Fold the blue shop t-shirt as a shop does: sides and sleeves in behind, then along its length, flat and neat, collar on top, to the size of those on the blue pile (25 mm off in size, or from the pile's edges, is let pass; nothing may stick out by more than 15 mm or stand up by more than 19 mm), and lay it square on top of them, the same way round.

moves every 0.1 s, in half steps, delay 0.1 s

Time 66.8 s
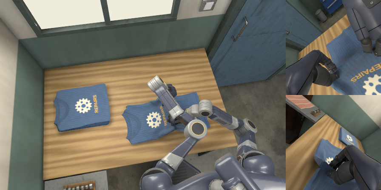C567 R548792332486599498401486492004t515529624i521548625m504548626r487548622l473549610e646780321 L541792371486599497404486475001t517464625i520447626m506449626r488452622l473451609e565736307

hold
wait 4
R498490499e498492501 L499490498e497488503
R498476499e498478501 L499476498e497474503
R499464496e500464500 L498462499500500500500e497462503
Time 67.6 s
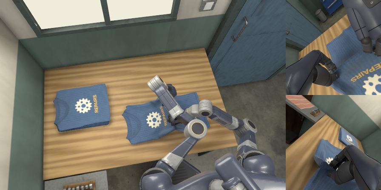C567 R548790332486599497401486492004t515529624i521548625m504548626r487548622l473549610e646778321 L541791371486599497404486475001t517464625i520447626m506449626r488452622l473451609e565733307

R499454496e501456502 L497452497e497456503
R499444498e500450506 L499444496e497452503
R499448498e499454504 L499450498e497456503
R499456496e499458502 L499456498e497458503
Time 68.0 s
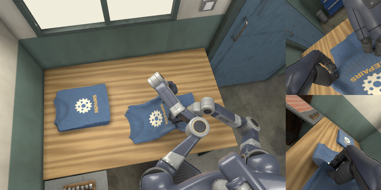C567 R548781332486599498401486492004t515529624i521548625m504548626r487548622l473549610e646770321 L541781371486599497404486475001t517464625i520447626m506449626r488452622l473451609e565726308

R499460496e500460500 L499460498e497462503
R499460498e500460500 L499460498e497462503
R499460498e500460500 L499460496e497462503
R498460499e500460500 L497458497e497460503
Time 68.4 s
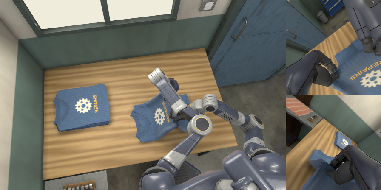C567 R548772332486599498401486492004t515529624i521548625m504548626r487548622l473549610e646761321 L541772371486599497404486475001t517464625i520447626m506449626r488452622l473451609e565717308

R498464499e499462498 L498464499e497462503
R499476496e500470494 L499476498e497470503
hold
hold
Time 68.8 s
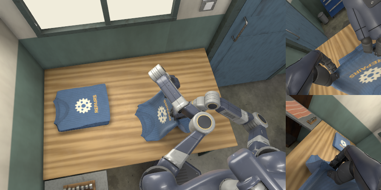C567 R548764332486599498401486492004t515529624i521548625m504548626r487548622l473549610e646753321 L541765371486599497404486475001t517464625i520447626m506449626r488452622l473451609e564708308

hold
L498496499
hold
hold
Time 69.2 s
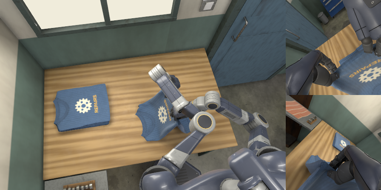C567 R548765332486599497401486492004t515529624i521548625m504548626r487548622l473549610e646753320 L541765371486599497404486476001t517464625i520447626m506449626r488452622l473451609e564708308

R497496497 L497494497
R493492498 L495492495
R489486497499500502500 L489486497501500502500
R484480494499500504500 L483480496501500504500
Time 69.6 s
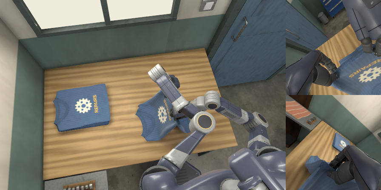C567 R547763332486599497401485492004t515529624i521548625m504548626r487548622l473549610e646752321 L540763371485599497404485475001t517464625i520447626m506449626r488452622l473451609e564708308

R476474494500500506500 L476472494500500506500
R469466493500500508500 L471464493500500506500
R467460494498500509500 L467460494502500508500
R466458494498500509500 L466458494502500508500
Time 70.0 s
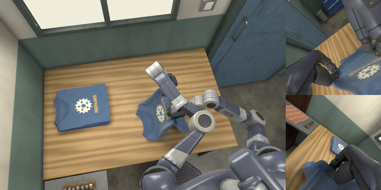C567 R541756331480598496402480492004t515529624i521548625m504548626r487548622l473549610e641750325 L534756370480598498405480475001t517464625i520447626m506449626r488452622l473451609e563705309

R464456495498500509500 L466454494500500508500e486476510
R464456495498502509500 L464454495500500508500
R464456497501502510500 L464454497500500508500
R466456496501500510500 L466456496500500508500
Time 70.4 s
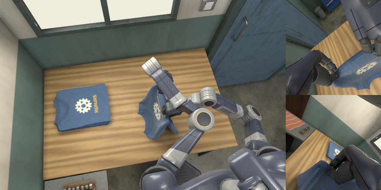C567 R534748331474597495404474493004t515529624i521548625m504548626r487548622l473549610e637747329 L527748370475597498406476475001t517464625i520447626m506449626r488452622l473451609e561702310

R466456496498500509500e476476519 L466456496503500510500e485468506
R466456496498500509500e476474519 L466456496503500510500e485458504
R467456498499500511500 L467454498502500508500e481466507
R467456500499500511500 L465454501500498508500
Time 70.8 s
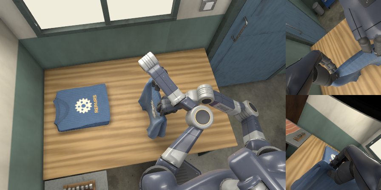C567 R525737331467594494406467493004t515530624i521548625m504548626r487548623l473549610e630741333 L519737370468595500408469475001t517464625i520447626m506449626r488452622l473451609e558694311

R466456503498500509500 L465454501501498510500
R466456503498500509500 L466456503503500510500
R468458502500500508500 L468456504502500508500
R472460503500500508500 L472460503502500506500
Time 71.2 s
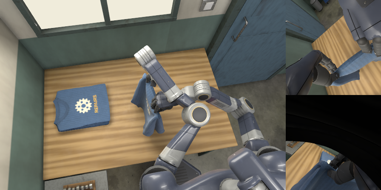C567 R517728332461592493408461494003t515530624i521549625m504549626r487548623l473549610e623736336 L511727371462593500411464474001t517464625i520447626m506449626r488452622l473451609e553690313

R476466504500500506500 L476466502502500506500
R482474503500500506500 L482474501502500506500
R488482501 L488482501
R494488500499502502500 L494488500
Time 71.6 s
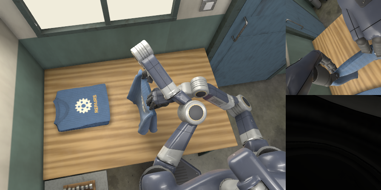C567 R513722333458590493410457494003t515530624i521549625m504549626r487548623l473549610e619734337 L506722372459591501412461474001t517464625i520447626m506449626r488452622l473451609e550688315

R498492499 L498492499501500502500
R499496498501500502500
hold
R501500496
